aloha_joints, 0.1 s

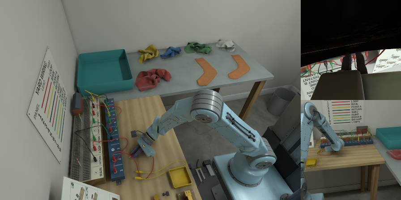R joints 10 40 -25 117 94 65 19, 604 -161 16, 77 29 -57, -36 93 0, 10. Torso joints 452. Base. Camera 624 348 865, -14 -71 -69, -98 20 0
[0.172, 0.702, -0.438, 2.043, 1.647, 1.140, 0.326, 0.14, 0.452, 0.000, 0.000, 0.000]

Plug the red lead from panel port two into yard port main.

[0.148, 0.646, -0.463, 2.025, 1.576, 1.078, 0.450, 0.00, 0.452, 0.000, 0.000, 0.000]
